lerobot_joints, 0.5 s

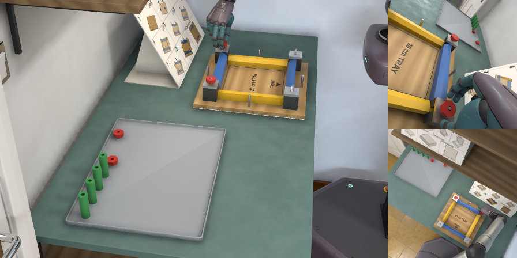R joints 26 56 6 70 36 63 -114, 611 -107 895, 0 0 -100, 30 95 0, 39, tips 15 20 124, 23 74 126, 7 74 125, -10 41 66, -21 39 59. Torso joints 698. Base. Camera 414 1660 1755, 14 -81 -57, -99 -17 0
{"j1.pos": 26.2, "j2.pos": 56.1, "j3.pos": 6.4, "j4.pos": 70.1, "j5.pos": 36.1, "j6.pos": 62.8, "j7.pos": -114.4, "grip.pos": 41, "thumb_x.pos": 14.8, "thumb_y.pos": 19.7, "thumb_z.pos": 124.4, "index_x.pos": 23.3, "index_y.pos": 73.6, "index_z.pos": 125.8, "middle_x.pos": 6.6, "middle_y.pos": 73.8, "middle_z.pos": 125.4, "ring_x.pos": -10.0, "ring_y.pos": 40.5, "ring_z.pos": 66.2, "little_x.pos": -21.4, "little_y.pos": 39.3, "little_z.pos": 59.2, "t1.pos": 697.6, "forward.pos": 0.0, "left.pos": 0.0, "turn_left.pos": 0.0}

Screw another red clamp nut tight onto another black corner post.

{"j1.pos": 26.3, "j2.pos": 56.2, "j3.pos": 6.5, "j4.pos": 70.4, "j5.pos": 36.2, "j6.pos": 62.3, "j7.pos": -114.5, "grip.pos": 11, "thumb_x.pos": 14.8, "thumb_y.pos": 31.8, "thumb_z.pos": 124.4, "index_x.pos": 23.4, "index_y.pos": 61.7, "index_z.pos": 125.9, "middle_x.pos": 6.6, "middle_y.pos": 61.7, "middle_z.pos": 125.4, "ring_x.pos": -10.0, "ring_y.pos": 40.6, "ring_z.pos": 66.3, "little_x.pos": -20.6, "little_y.pos": 39.6, "little_z.pos": 59.4, "t1.pos": 697.6, "forward.pos": 0.1, "left.pos": 0.0, "turn_left.pos": 0.0}
